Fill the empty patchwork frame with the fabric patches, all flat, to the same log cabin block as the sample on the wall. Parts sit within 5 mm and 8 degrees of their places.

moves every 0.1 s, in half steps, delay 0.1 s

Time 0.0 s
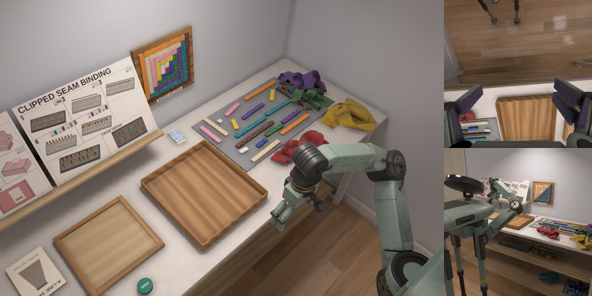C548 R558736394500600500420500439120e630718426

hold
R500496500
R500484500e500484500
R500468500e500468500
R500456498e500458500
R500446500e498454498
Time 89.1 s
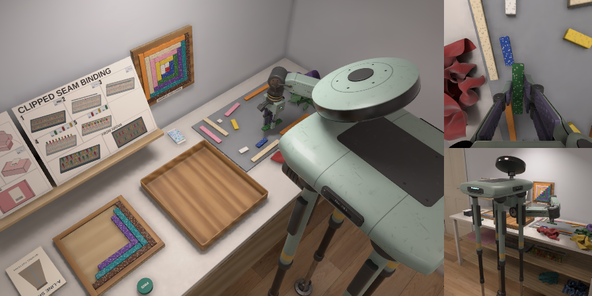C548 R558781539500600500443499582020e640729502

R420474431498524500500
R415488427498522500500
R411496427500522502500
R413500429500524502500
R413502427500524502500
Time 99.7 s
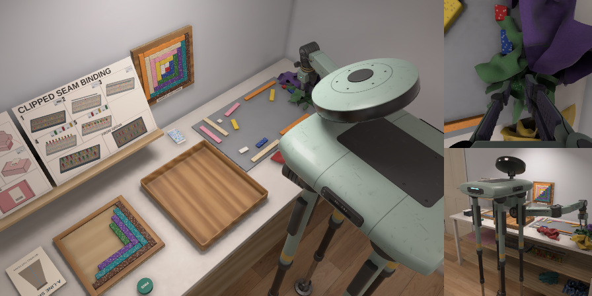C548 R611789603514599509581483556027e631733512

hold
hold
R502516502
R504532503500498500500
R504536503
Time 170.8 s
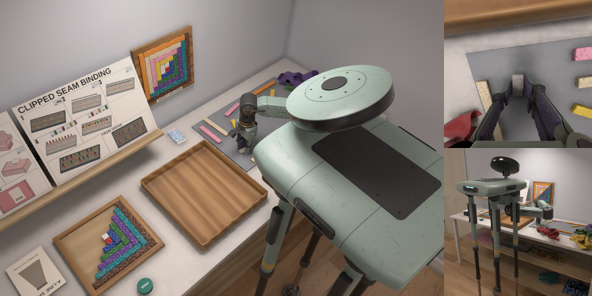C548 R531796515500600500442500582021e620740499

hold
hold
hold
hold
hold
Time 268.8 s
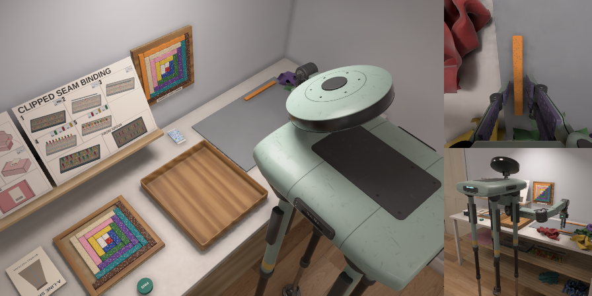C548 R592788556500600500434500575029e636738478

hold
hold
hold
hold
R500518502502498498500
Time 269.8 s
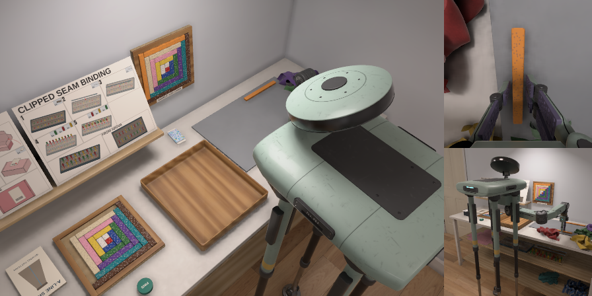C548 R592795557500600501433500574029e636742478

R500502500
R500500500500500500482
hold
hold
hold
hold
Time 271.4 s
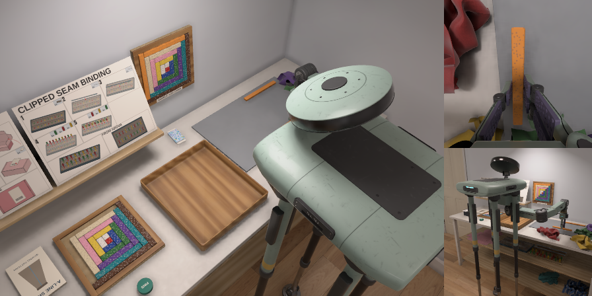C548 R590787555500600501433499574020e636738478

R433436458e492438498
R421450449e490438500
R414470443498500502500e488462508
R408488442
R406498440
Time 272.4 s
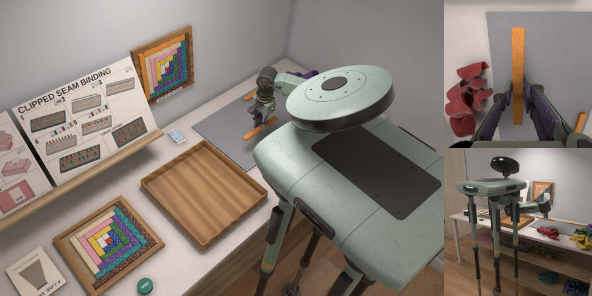C548 R545774526500600501432499574020e627722486

R404500439e448488555
R404500439e439492559
R406500440
R408500440500500502500
R406500440
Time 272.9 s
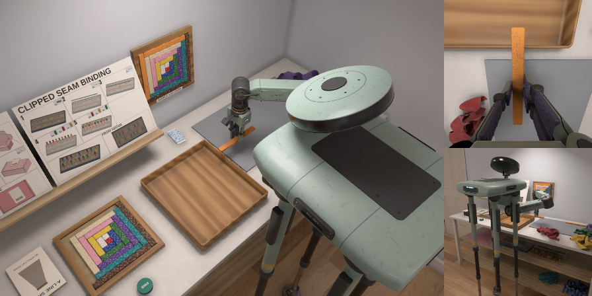C548 R520774510500600501432499574020e612717501

R406500442
R404500441e398490550
R404500439e391516555
R408500440e386522548
R408500442e385504531
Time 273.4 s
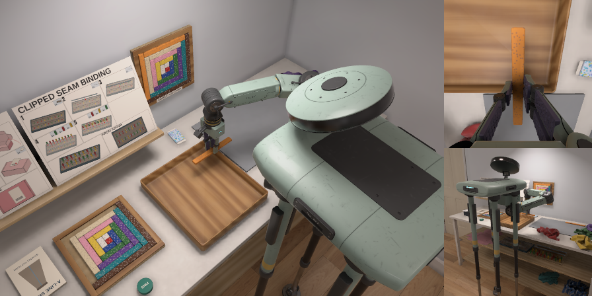C548 R494774493500600501432499574020e585713515

R408500442
R406500440502500502500e381504512
R406500440e378520509
R406500440e380514498
R408500440
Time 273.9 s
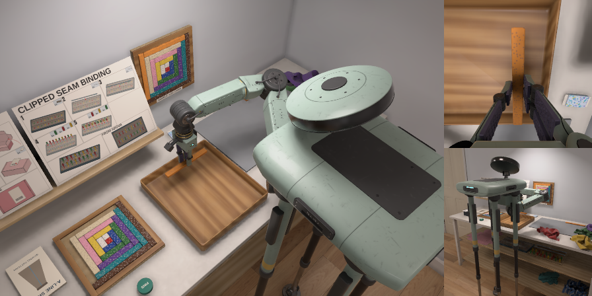C548 R469774477500600502433499574020e551715520

R408500440
R406498442
R406498442
R408500442
R406500440
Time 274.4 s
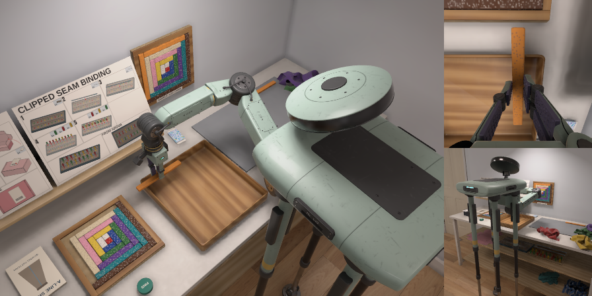C548 R444774461500600502433499574020e521714512

R406500442501498504500
R408498442
R408498442
R407500444
R404502441
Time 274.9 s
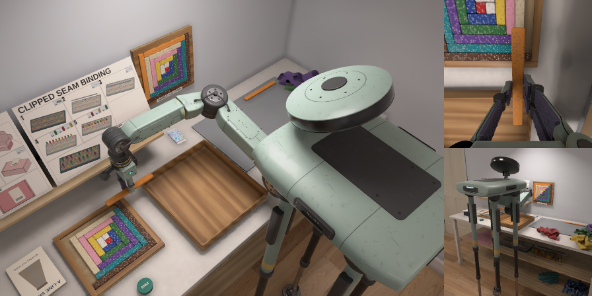C548 R419774444499600502432498573020e497715496

R408508442
R407514444
R412534449
R421554455
R439556467
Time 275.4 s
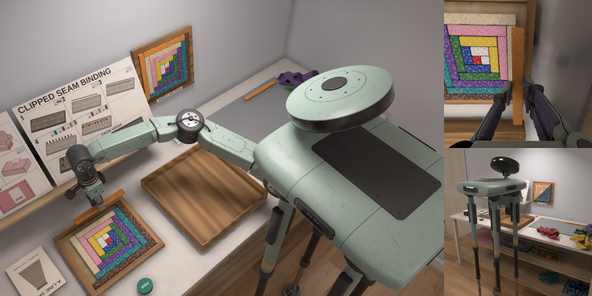C548 R395780429500600502432498573020e477722471

R457548479
R475530491
R488516498
hold
R498502502
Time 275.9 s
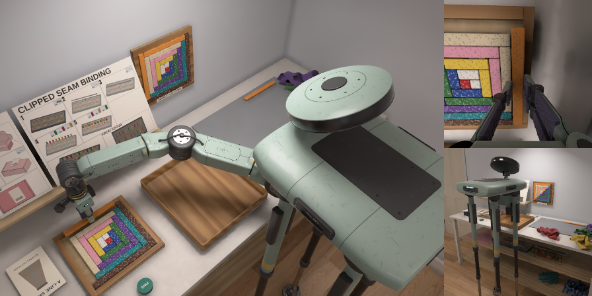C548 R387789424498600502432497573020e471729459

hold
hold
R502506502
R502512502
R500516502
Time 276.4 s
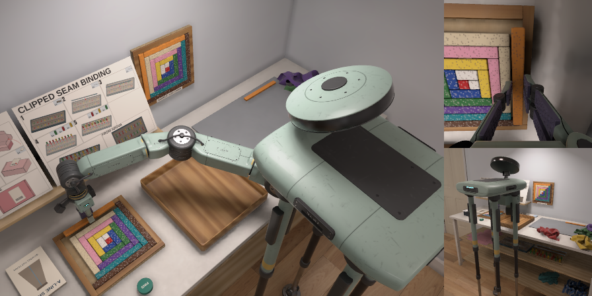C548 R387790424498600502432497573020e471730459

R502514500
R508510500
R513504499
hold
hold
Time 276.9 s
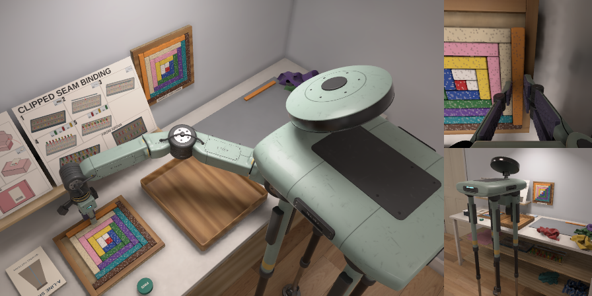C548 R388792424498600502432497573020e471731461

R500502500
hold
hold
hold
R500500500500500500510
R500500500500500500508
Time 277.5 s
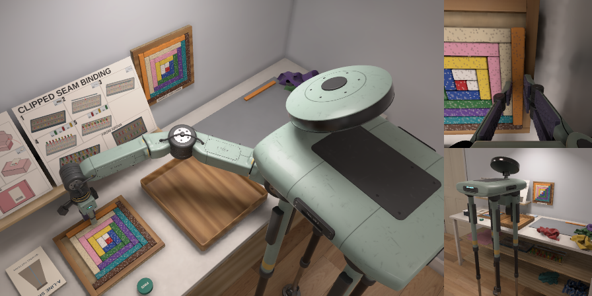C548 R388792424498600502432497573020e471731461

hold
hold
R500492500
R500478500
R511462506
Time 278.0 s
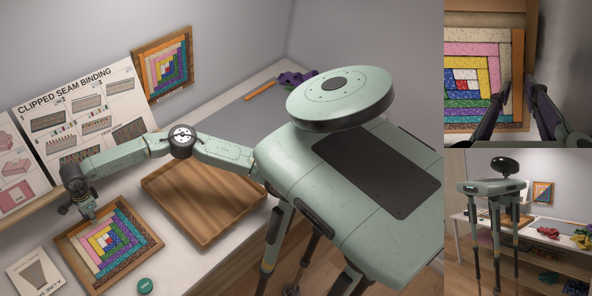C548 R388791424498600502432497573029e471731461

R527454518
R548448536
R566446548
R580454557
R587474565
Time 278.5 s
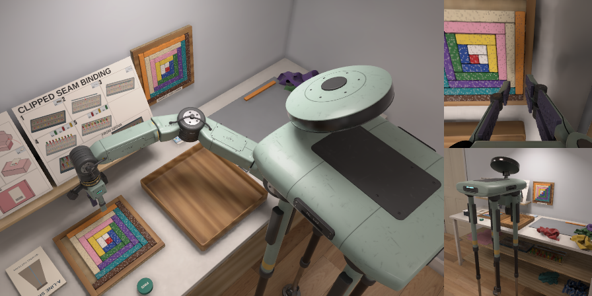C548 R400778432497600502432496573029e478722473

R586490567
R588498569
R589498572
R587500571
R587502573
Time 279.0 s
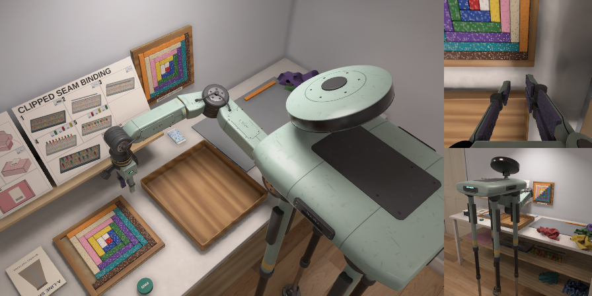C548 R423776451497600502432496573029e498716497

R585500573498502498500
R586500577
R584500577
R582502576
R582500578
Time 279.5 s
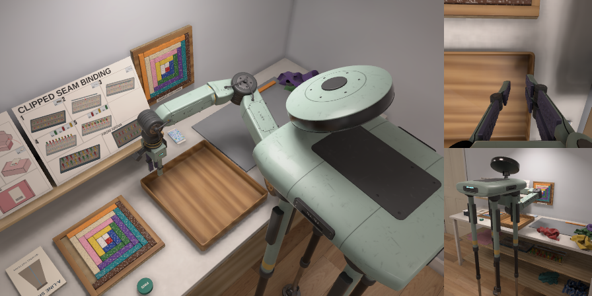C548 R446776471497600502433497574029e523715513

R582500580
R579500582
R577502581499500496500
R577502583
R573500580
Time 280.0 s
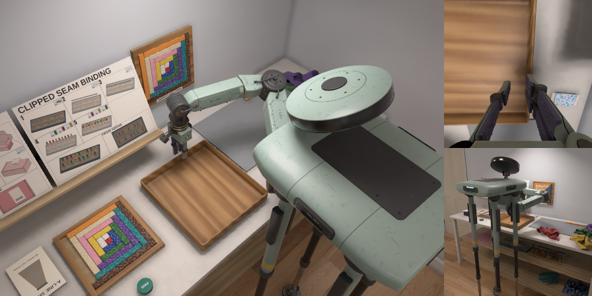C548 R468776492499600501432498574029e551717521

R575500583
R574500585
R570500586
R570500586
R570500586
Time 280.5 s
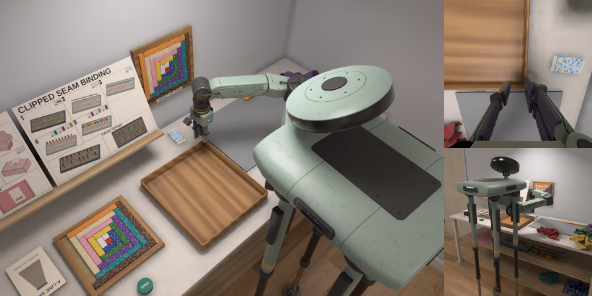C548 R487776515499600501432498574029e576721520

R570500588
R568500587
R569500592
R567500591
R563500591
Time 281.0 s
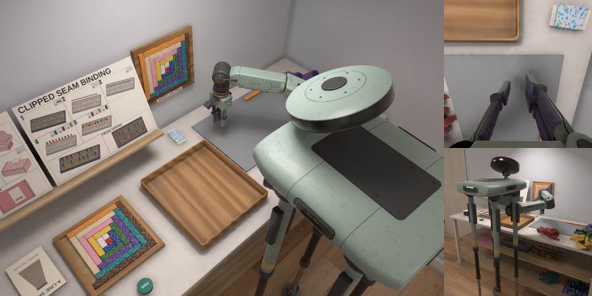C548 R506776539499600501432499574029e592724515

R565500593500502498500
R563502593
R561502592
R558500594
R558500596
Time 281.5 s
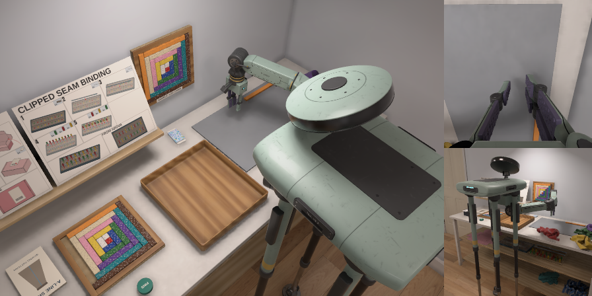C548 R523776564499600500433500574029e597727514

R556500595
R556500595
R554502597
R553504599
R550518596
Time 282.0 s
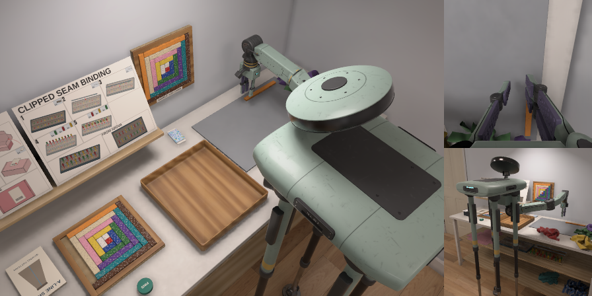C548 R538776590499600500433500574029e592728517

R545538591
R538550581502500498500
R525548558
R514538540
R506522522
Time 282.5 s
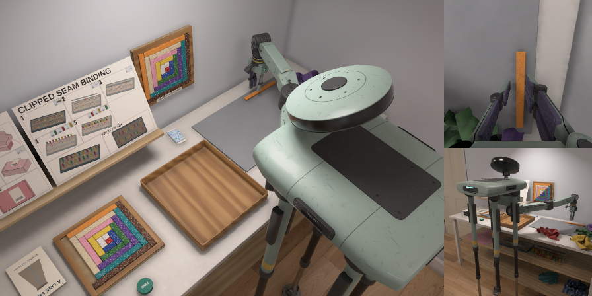C548 R549787610499600499433500574029e573734523

R500508510
R499502504
hold
hold
hold
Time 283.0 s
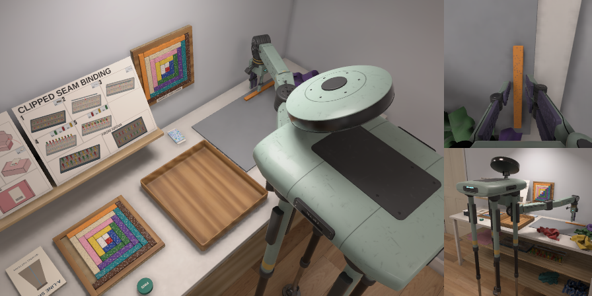C548 R550789612500600500433500574029e569735524

hold
hold
R498500502
hold
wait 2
R500518500
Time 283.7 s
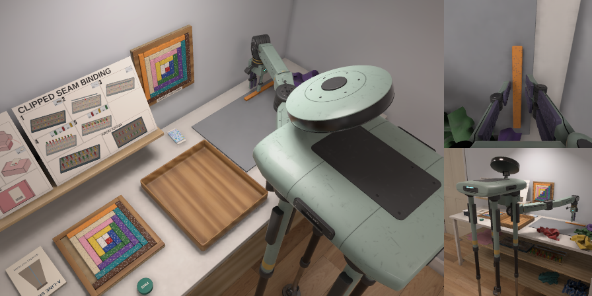C548 R549789612500600501433500574029e568735524

R500534498
R502536498
R502522500
R500510500
R500504500
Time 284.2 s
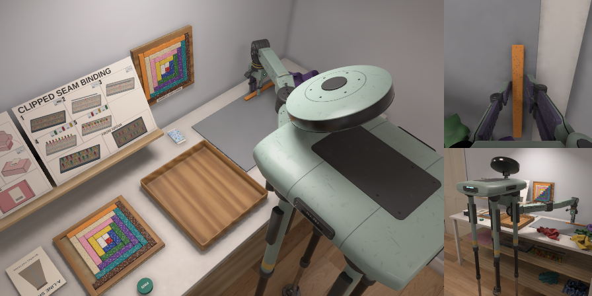C548 R550795612500600501433500574029e570738524

R500502500
R500502500500500500482
hold
hold
hold
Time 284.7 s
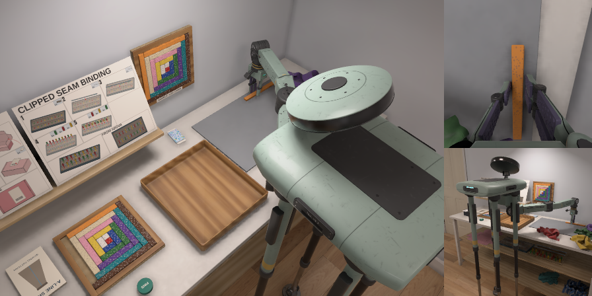C548 R549796612500600501433500574023e570739524

hold
hold
hold
hold
hold
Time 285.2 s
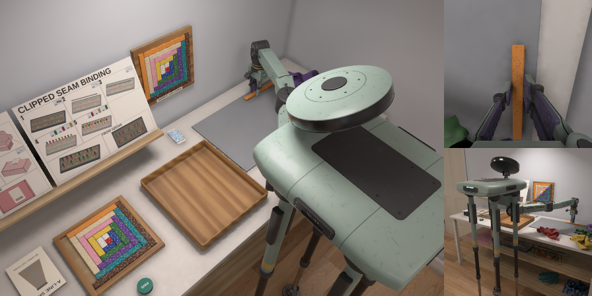C548 R549796612500600501433500574021e570739524

hold
R500478500
R498456498
R489444485500496500500
R478442469498490500500
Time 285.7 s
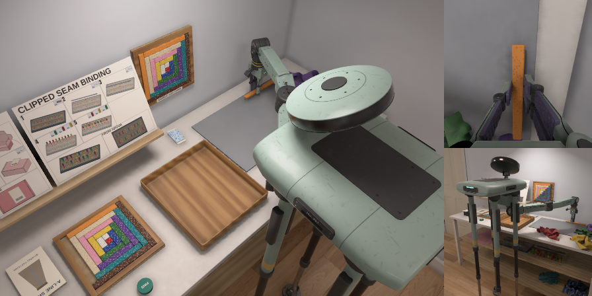C548 R549791612500600501433499574020e570736524

R465438450498486500500
R454436433500484500500
R447450422500484500500
R440470414498484502500
R437488409496482501500
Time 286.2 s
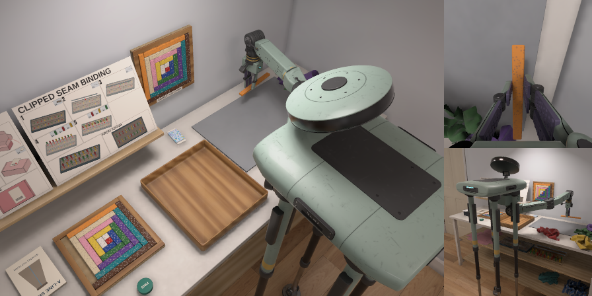C548 R539776598501600502424499565020e584728519

R435496409496482501500
R433500407498482502500e522506492
R435500409498484502500
R433500407498482502500
R435500407498482500500
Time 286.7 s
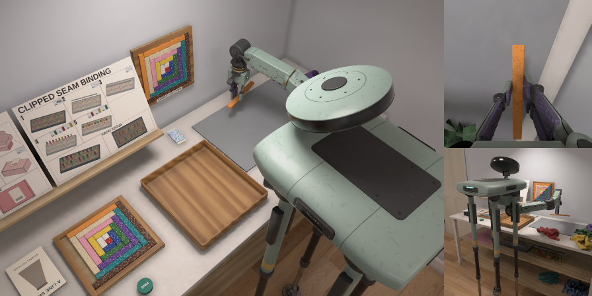C548 R522774573500600501415500552020e592727516

R433500407498482502500
R435500409498484502500
R433500407498484502500
R435500409498482500500
R433500409498482500500
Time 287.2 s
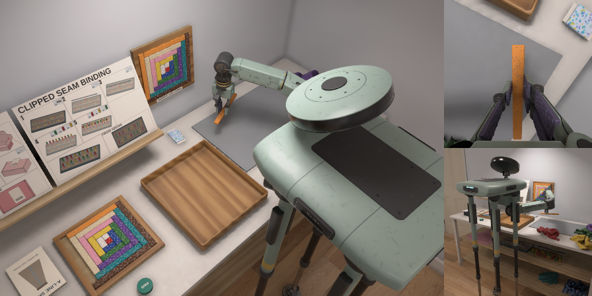C548 R505774548500600501408500538020e589726517

R435500409498482502500
R435500409500482502500
R435500409500482500500
R433500407498484500500
R435500407498484500500
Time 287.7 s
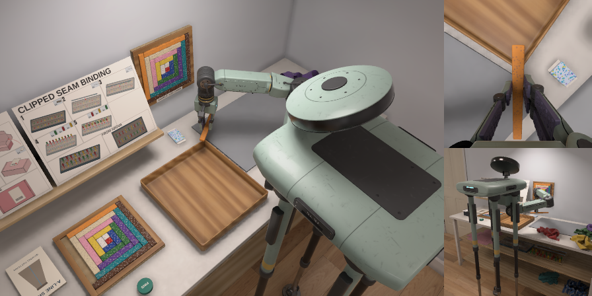C548 R488774524500600501403500522020e578724520

R437500411500482502500
R435500409500482502500
R437500409498484500500
R437500409498484500500
R437500409500482502500
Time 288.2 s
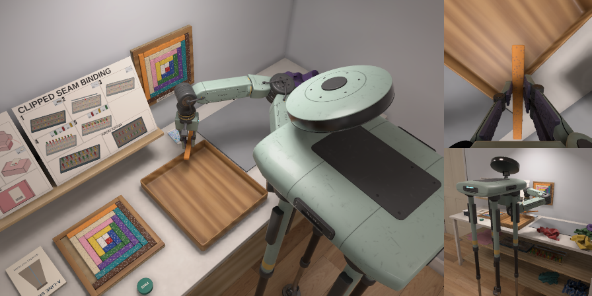C548 R471774499500600500400500507020e557721522

R437500411500482502500
R435500409500482500500
R437500411500484500500
R437498409500484502500
R437498409500482502500
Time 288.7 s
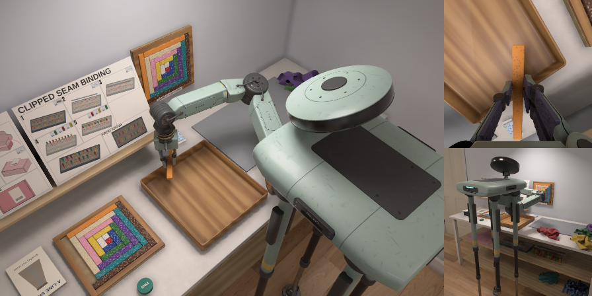C548 R454774474501600501400501490020e532719518

R437500409500482502500
R435500407500482502500
R435500409500482502500
R435500409500482502500
R437500407498484502500
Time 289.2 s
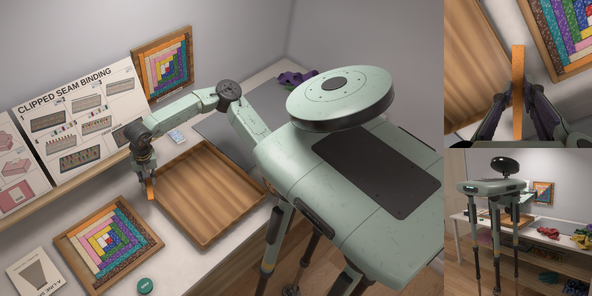C548 R436774450500600501403501474020e507718506

R435500407498484502500
R437500411500482502500
R437500409500482502500
R437500409500484502500
R437500411500484502500
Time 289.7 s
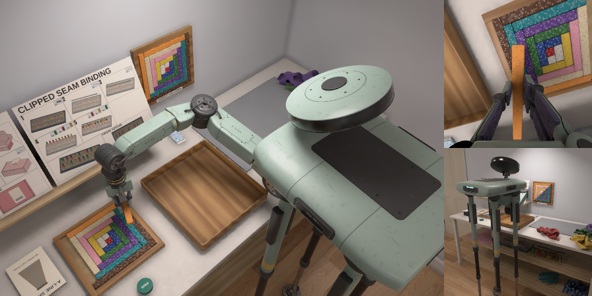C548 R419774425501600500409500459020e486720485

R435500409500482502500
R437502409500482502500
R435506409500482502500
R436516413502482502500
R441538418502482502500
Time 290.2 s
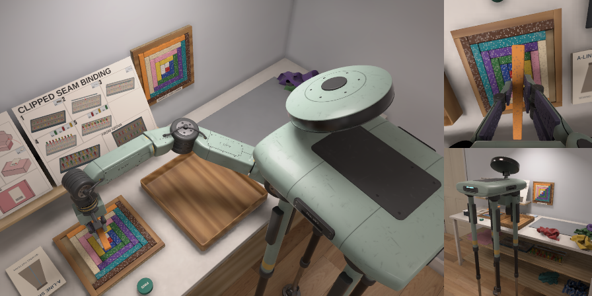C548 R402774400501600500417501445020e472723457

R447554428499484504500
R458558446499486504500
R469552461500488502500
R482534480500492502500
R491516492
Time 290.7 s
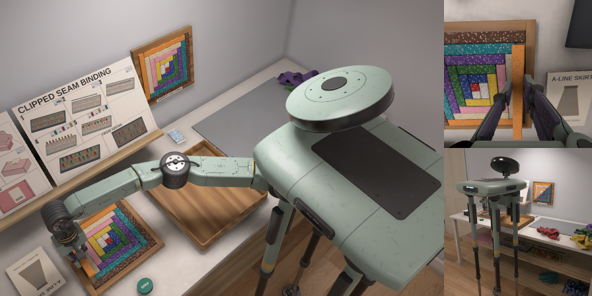C548 R390787382501600500425500434020e467732429

R496504499
hold
hold
hold
R502508500
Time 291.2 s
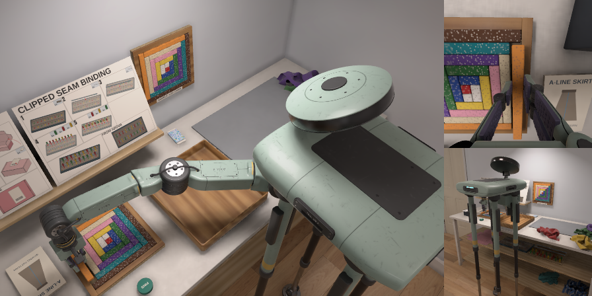C548 R389789381500600500426500432020e467733426

R502516498
R502518500
R502514500
R508506500
R513502499
